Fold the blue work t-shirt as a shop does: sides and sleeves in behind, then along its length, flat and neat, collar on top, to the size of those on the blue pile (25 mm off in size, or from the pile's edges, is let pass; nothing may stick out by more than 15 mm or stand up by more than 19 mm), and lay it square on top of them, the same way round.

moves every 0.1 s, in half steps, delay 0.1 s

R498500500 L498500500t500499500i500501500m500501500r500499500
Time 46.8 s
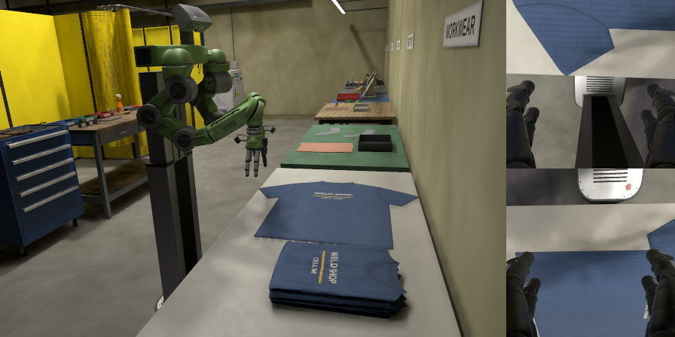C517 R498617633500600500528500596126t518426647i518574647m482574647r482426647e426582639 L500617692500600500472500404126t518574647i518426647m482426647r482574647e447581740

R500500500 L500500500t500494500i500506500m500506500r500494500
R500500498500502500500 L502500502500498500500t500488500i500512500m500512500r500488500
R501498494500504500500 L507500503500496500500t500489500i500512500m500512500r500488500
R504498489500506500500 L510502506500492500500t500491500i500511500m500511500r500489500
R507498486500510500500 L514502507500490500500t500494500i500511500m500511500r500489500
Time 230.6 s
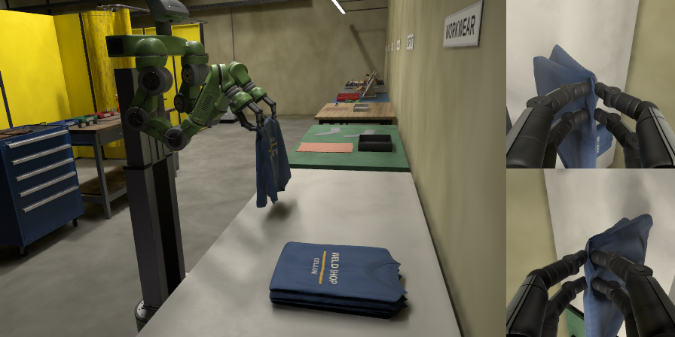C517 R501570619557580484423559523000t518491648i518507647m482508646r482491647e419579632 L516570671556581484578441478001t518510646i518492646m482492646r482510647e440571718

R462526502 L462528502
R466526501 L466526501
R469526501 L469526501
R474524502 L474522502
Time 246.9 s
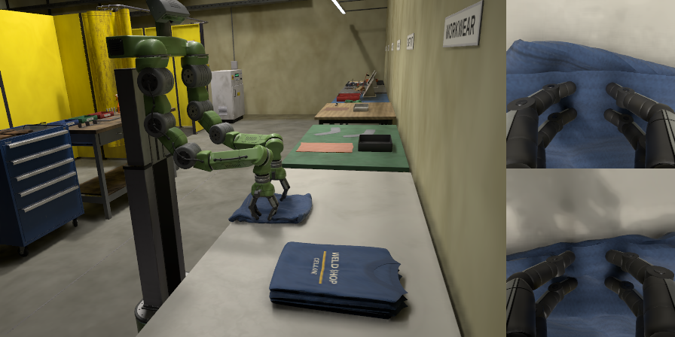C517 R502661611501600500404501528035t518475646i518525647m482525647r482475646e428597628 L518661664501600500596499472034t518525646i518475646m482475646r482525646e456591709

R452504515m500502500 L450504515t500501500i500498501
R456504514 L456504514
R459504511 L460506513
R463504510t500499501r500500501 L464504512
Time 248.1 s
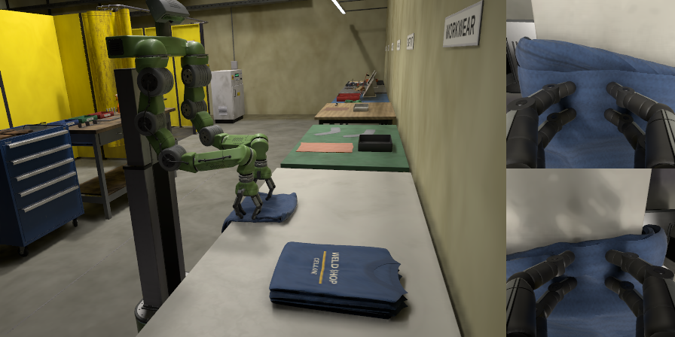C517 R487661616501600500404501528035t518474647i518525647m482525647r482474647e412600632 L503661668501600500596499472034t519525647i518475647m482474646r482526647e443595717

hold
hold
Lt500500499i500498501
hold
Rr500500501
hold
Rt500500501 Lt499500500
hold
hold
Ri500503500
Rt500499500
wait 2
Li500497501
Ri500502501 Lt501500501i500497501
Li500497501
L498504502i500497500
R500504500 L500504502r500499499
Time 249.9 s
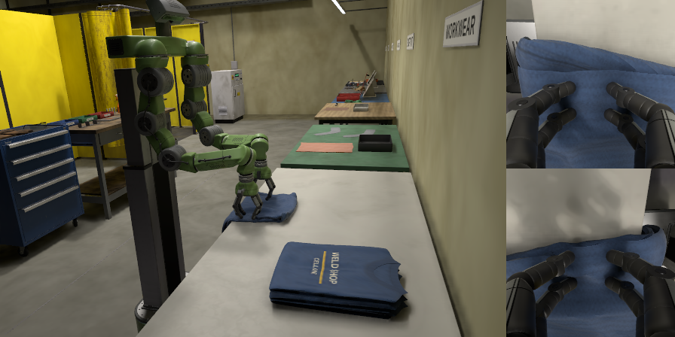C517 R487661616501600500404500528036t518474647i518526646m482526647r482475647e412600632 L503661668501600500596499472035t519525647i518474647m482475647r482526647e443595717

R504504499 L504504501
R510504498 L508504500t500501500i500498500
R516504497i500501501 L514504497
R521504493m500500501r500498500 L521504495r500501501
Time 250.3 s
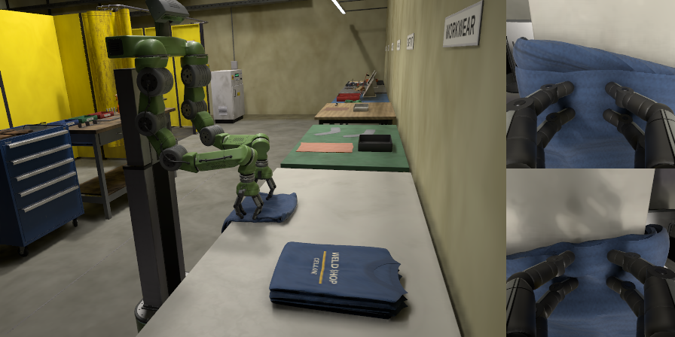C517 R489661615500600501404500528037t518474647i518528647m482528647r482476646e413600631 L504661668500600500596500472036t519524647i518472647m482473647r482524646e444595716

R525504492i500499500m500499500r500497500 L527504494i500501500m500501500
R529504492i500498500m500498500 L531504493t500503500r500502501
R535504490r500496501 L533504491i500502500m500502500
R537504490t500500499i500497499m500498499 L537504490t499503500
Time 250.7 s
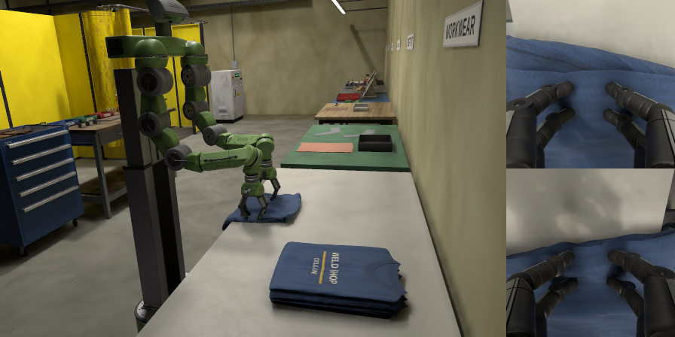C517 R494661614500600501404500528037t518474647i518528647m482528647r482476646e418599630 L510661667500600500596500472036t519524646i518472646m482473647r482524646e448594714

R539502489m500498499 L539502491i500502500r500503501
R540502487m500498499r500497501 L541502491m500502499
R542502487t500499500m500499500 L543504489t500502501
R545502488t500502500i500495499m500495499r500504499 L545502488
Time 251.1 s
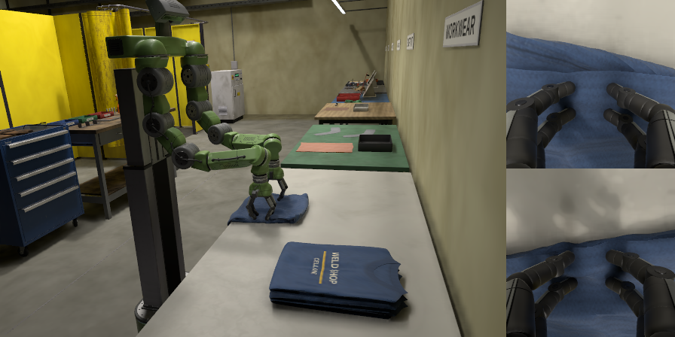C517 R502661611500600501404500528035t518474646i518526646m482526646r482475646e426598628 L518661664500600500596500472035t518526646i518474646m482474647r482525646e455592710

R545502488t500506499i500490498m500490498r500510498 L546502488i500501501m500501500
R546502486t500508498i500489497m500489497r500511497 L546504488
R546500486t500505499i500492498m500492498r500507498 L546502488r500503501
R545500488t500502500i500497500m500497500r500502500 L545502490i500501500
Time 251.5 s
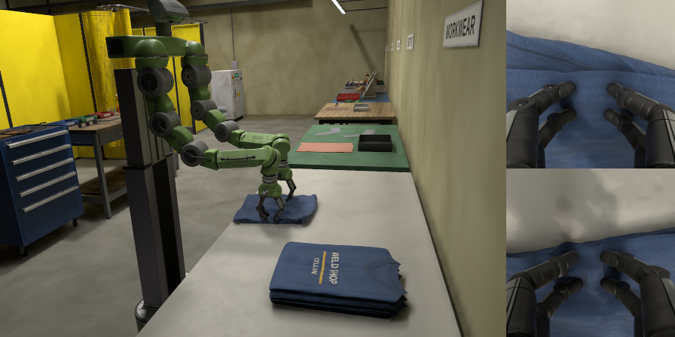C517 R512661609500600501404500528021t518480645i518517644m482518644r482484644e436595626 L527661661500600500596500472035t518526647i518475647m482475646r482525646e463588705

R545500488t500500501i500501501m500501501r500499501 L545502490
R543502489t500499501r500498502 L543502491t501501501
R541500489i500502501m500502501r500498502 L541502491
R537500490t500499501r500498501 L539502489
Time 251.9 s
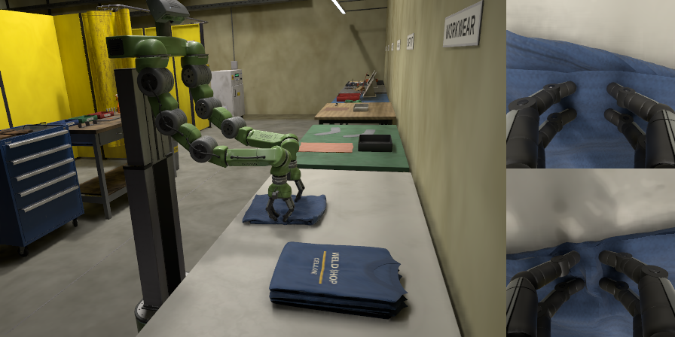C517 R521661606500600501404500528021t518481645i518518645m482518645r482484645e445590624 L537661659500600500596500472035t518526647i518475647m482475646r482526647e472583700

R533502491r500497501 L535502490t500501500
R531502491i500501501m500501501 L533502493m500500501
R527502492 L529502494i500500499
R523502495 L525502494
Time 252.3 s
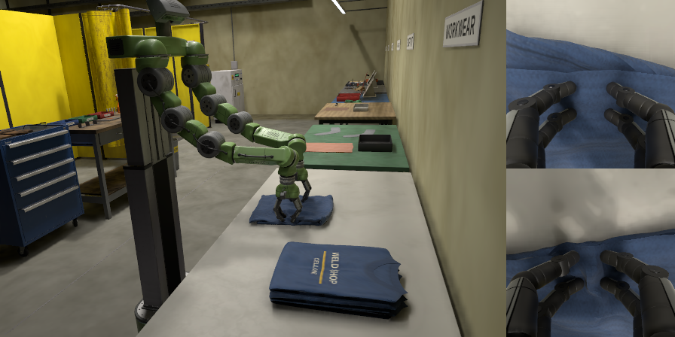C517 R528661604500600501404500528023t518480646i518519646m482519646r482483645e454585621 L544661657500600500596500472034t519526647i518475647m482475647r482526647e480577696

R520502496 L520502496t500501500i500499499
R516500497 L516502499
R510502498 L510502500r500502500
R506502499 L506502501i500500501
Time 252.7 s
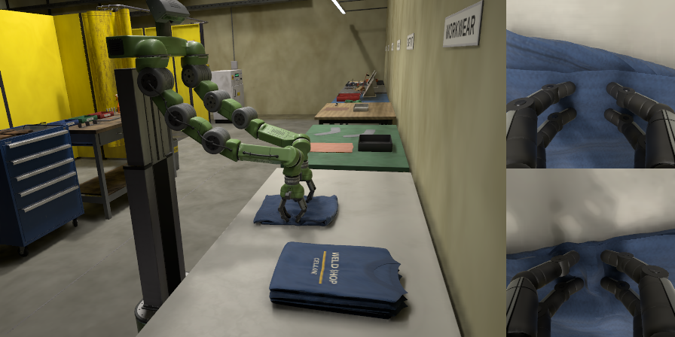C517 R533661603500600501404500528024t518480646i518520646m482520646r482483645e459581620 L548661655500600500596500472035t519526647i518474646m482475647r482526647e486571693

Rr500498501 Lm500500499
hold
hold
Re504490499 Le507486496
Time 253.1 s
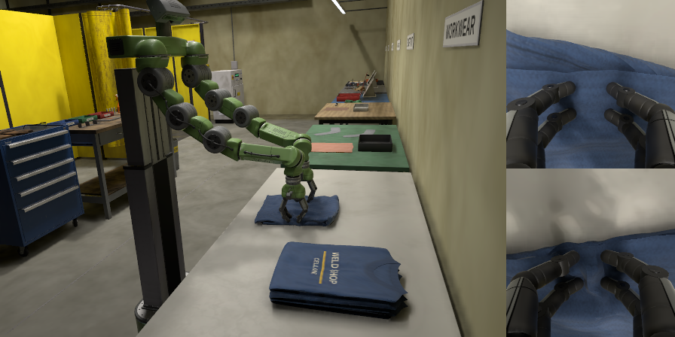C517 R533661603500600500404500528024t518480646i518520646m482520646r482483645e460580620 L549661655500600500596500472035t519526647i518474647m482475646r482526646e488569693

hold
hold
hold
Lm500500501
hold
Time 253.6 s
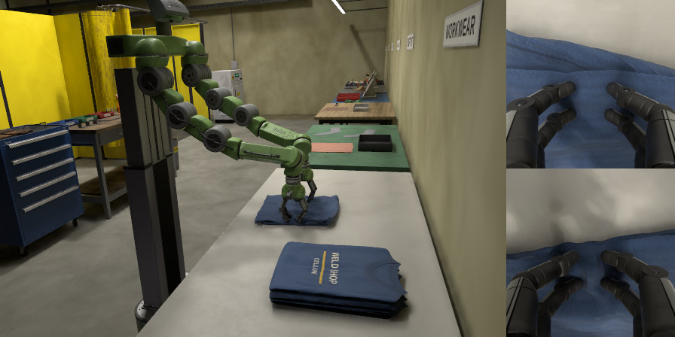C517 R533661603500600501404500528024t518480646i518520646m482520646r482483645e460579620 L549661655500600500596500472035t519526647i518474647m482474647r482526646e488568692

hold
Lr500501501
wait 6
Lt499501500
hold
hold
Lt500501500
Lm500500499r500502500
hold
hold
Lt501501501
Li500501500
Lm500501501r500502501
hold
hold
R496498501500496500500t500499500i500501500m500501500r500497501 L497498503500498500500t500506500i500495500m500495500r500507500
R494492499500494500500t500496500i500504500m500505500r500494501 L496492501500494500500t500513500i500487500m500487500r500515500
R491482496500488500500t500492500i500508500m500509500r500489501 L496484499500490500500t500521499i500479499m500479499r500522499
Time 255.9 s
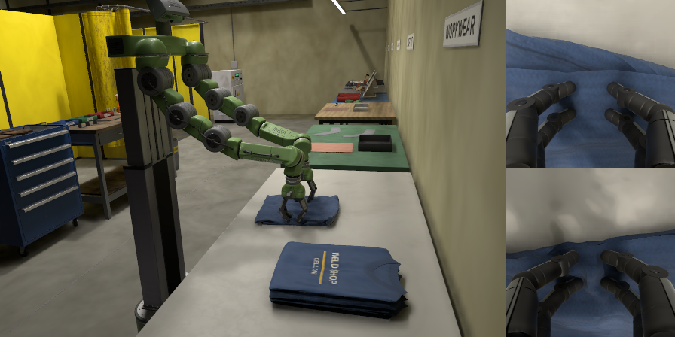C517 R533661602500600501404500527024t518480646i518520646m482520646r482482646e460579620 L549660655500600500596500473038t519528647i518473647m482473647r482528647e488568692

R489472494500482500500t500491501i500510501m500510501r500489501 L495474497500486500500t500526498i500473498m500473498r500528498
R484462491498476500500t500494500i500507500 L490464494500480500500t500522499i500476499m500475499r500526498
R479452490498470500500t500497500i500504500 L490458492500474498500t500515500i500483500m500483500r500516500
R477446487500466500500r500498500 L488456492500470500500t500512501i500487501m500487501r500511501
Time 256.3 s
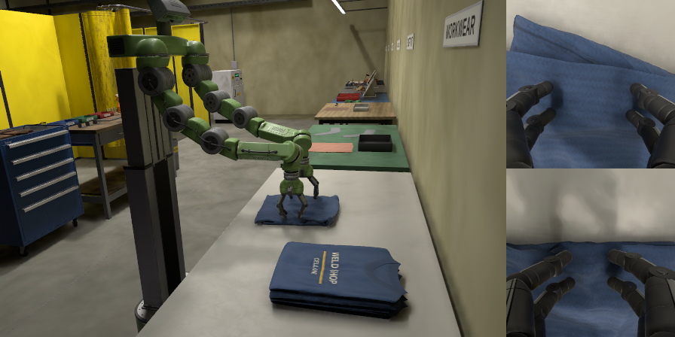C517 R531655601500600500401500513042t518471647i518529647m482529647r482471647e457581620 L548655654500600500599500485094t519556646i518446646m482445646r482557645e485570693

R474442485500464500500 L490454490500468500500t500510501i500487501m500487501r500510501
R474438483500462500500 L491454488500468500500t500510501i500486500m500486500r500512500
R471436482500460500500 L491458486500468500500r500509500
R469434480500462502500 L488464484500468500500t500504500i500495500
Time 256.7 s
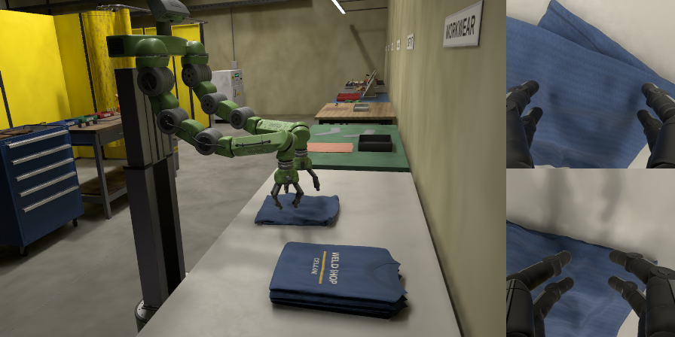C517 R526642597501600500401501486044t518470646i518530647m482530647r482470647e452582619 L547646651501600500600499509125t519569647i518429646m482428647r482571646e482571693

R467434479500462502500 L488470482500468500500t500504499
R466436477498462502500 L488478482500466500500
R464440475498462502500 L487484480500466500500
R464446475500462502500 L488492482500468500500
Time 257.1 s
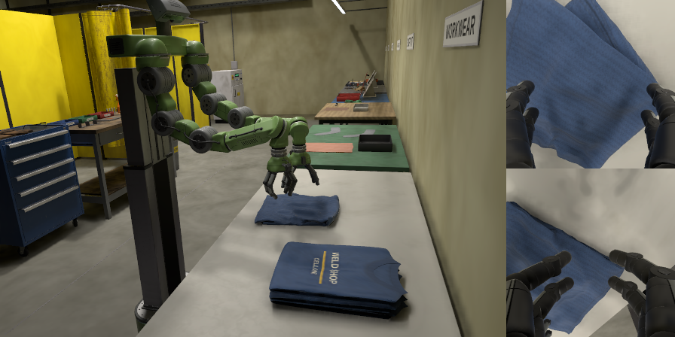C517 R519629592501600500409501459044t518470646i518530647m482530647r482470647e447579618 L545640647501600500595499533126t519574646i518426646m482425646r482574646e481570692

R464452475500460500500 L488496482498468500500
R464460475500462500500 L486500481498468500500
R462466476500462502500 L486500481500468500500
R462476476498462502500 L488498482500468500500
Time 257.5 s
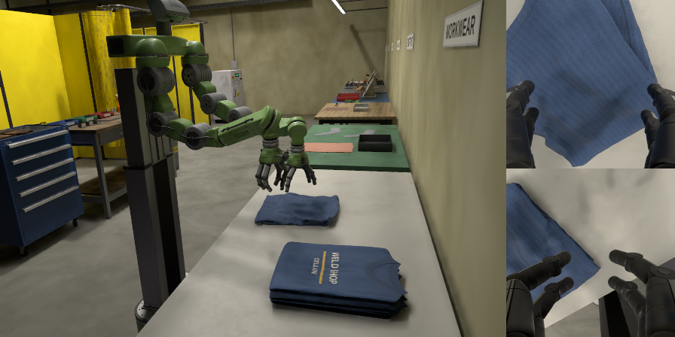C517 R512619587501600500424501435044t518470646i518530647m482530647r482470647e442575617 L542640642500600500584500554126t519575646i518426647m482426646r482574646e481570689

R464486477498460500500 L488498482500468500500
R465494479500460500500 L488498482500468500500
R467496479500462502500 L488498484498468500500
R469498480500462502500 L489498486498468500500
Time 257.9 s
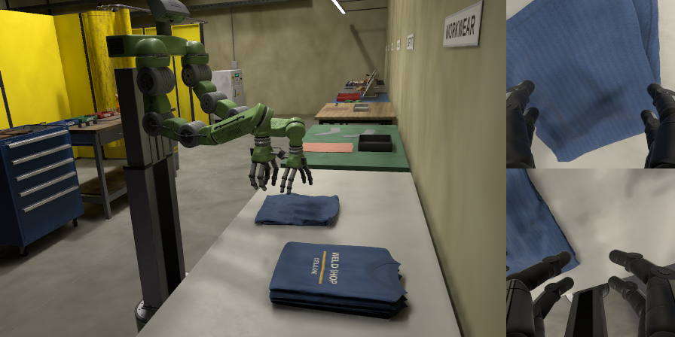C517 R504617581501600500446501416044t518470646i518530647m482530647r482470647e438573616 L540640638500600501569499572126t519575646i518426647m482426646r482574646e480569687

R469498482498462500500 L489500486500468500500
R472498484498462500500e484484500 L491498486500468500500e504494491
R474498485500462500500e485474499 L491498488500468500500e502496491
R479498486500464500500e489478498 L492498492498470500500e501496494
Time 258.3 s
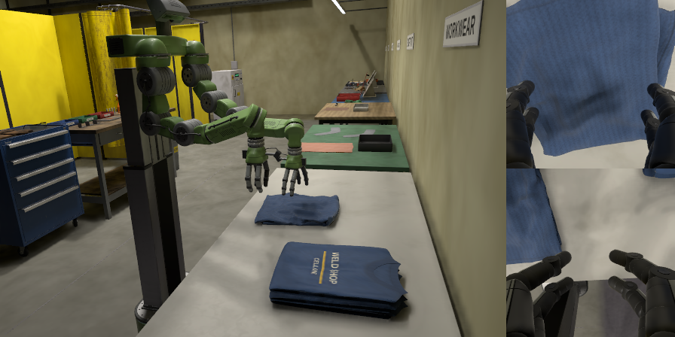C517 R499617577500600500471500404044t518470646i518530647m482530647r482470647e433571616 L539640634500600500550500587126t519575646i518426647m482426646r482574646e480569685

R481500490500468500500 L492498493498472500500e503496493
R484498493498474500500 L495498495500476498500e503496493
R487498495498480500500 L495500497500482500500
R491498496500486500500 L496498499500488500500
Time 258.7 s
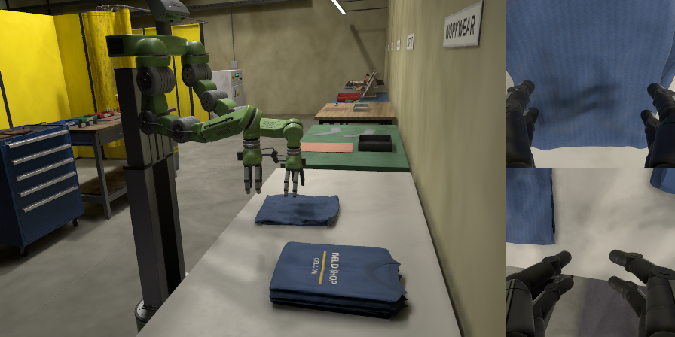C517 R495617575500600500493500400044t518470646i518530647m482530647r482470647e431568616 L538640632500600500532500595126t519575646i518426647m482426646r482574646e480568684

R494500499500492500500 L496496499
R496498501500496500500 L496496501500498500500
hold
hold
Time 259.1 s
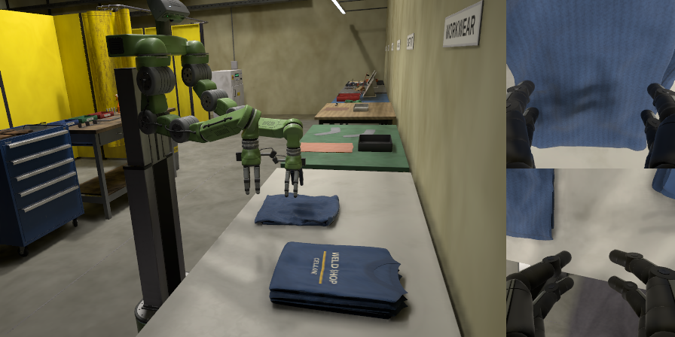C517 R494617574500600500498500400044t518470646i518530647m482530647r482470647e430567616 L537640632500600500528500596126t519575646i518426647m482426646r482574646e480568683

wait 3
L499498504
R499498504
L497498505
hold
hold
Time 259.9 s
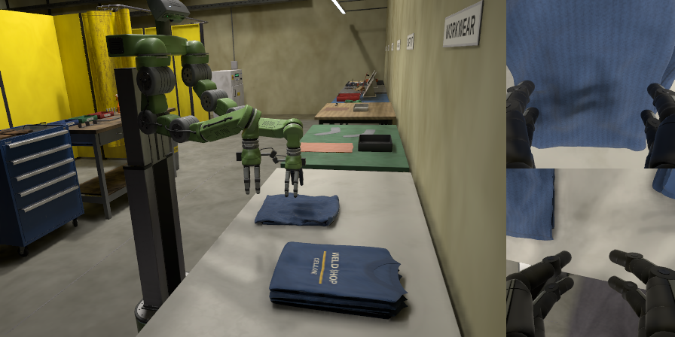C517 R494617574500600500498500400044t518470646i518530647m482530647r482470647e430567616 L537640632500600500528500596126t519575646i518426647m482426646r482574646e480568683

R498500502 L498500502
R498508502e504506499 L498508502e502506500
R498522502e504522499 L498522502e502522500
R498538502e502538500 L497538503e502534500
R498548502e502544500 L498550502e502536500
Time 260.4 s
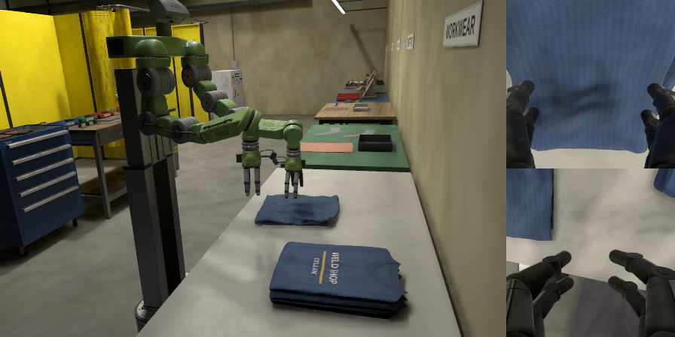C517 R494619574500600500498500400044t518470646i518530647m482530647r482470647e430569616 L537642632500600500528500596126t519575646i518426647m482426646r482574646e480571683

R498544502e502542500 L498546502e502536500
R498540502e502542500 L499540504e502536500
R498536502e504540499 L497536505e500536500
R497536503e504538499 L497534505e502536500
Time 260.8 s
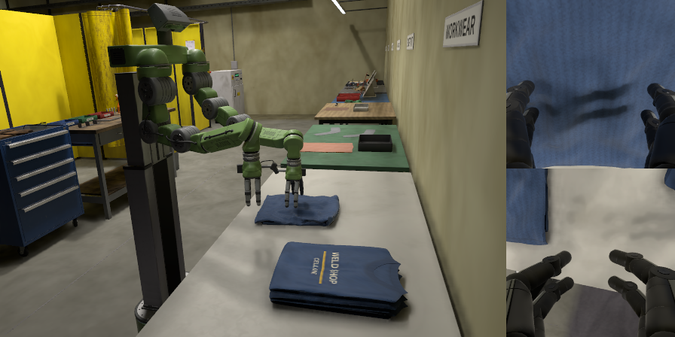C517 R494629574500600500498500400044t518470646i518530647m482530647r482470647e430578616 L537652632500600500528500596126t519575646i518426647m482426646r482574646e480579683

R497534503e504536499 L498532502e502534500
R498526502e503532497 L498526502e502534500
Re503520497 L498512502e500522500
Le502508500
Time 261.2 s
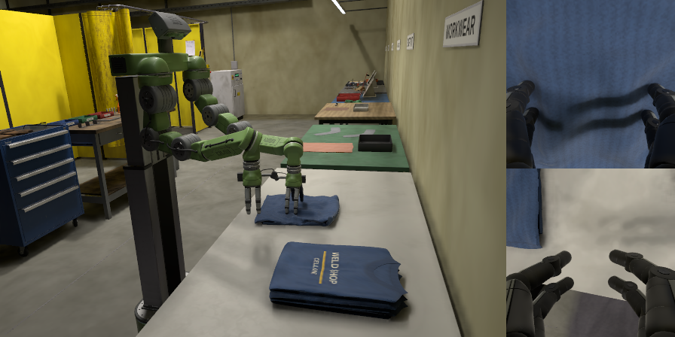C517 R494637574500600500498500400044t518470646i518530647m482530647r482470647e430586616 L537660632500600500528500596126t519575646i518426647m482426646r482574646e480587683

hold
hold
R498500502
Li500501500
